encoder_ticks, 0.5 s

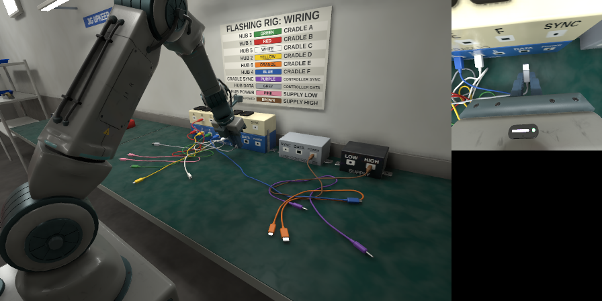R joints 10 35 29 102 -46 29 47, 658 98 47, 43 0 -91, 1 -100 0, 13. Torso joints 460. Base. Camera 22 -413 382, 68 61 -40, 64 -77 -9
2167,2446,2376,3206,1522,2372,2587,13,460,0,0,2048

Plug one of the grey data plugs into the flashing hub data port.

2161,2470,2373,3168,1522,2383,2573,0,460,0,0,2048
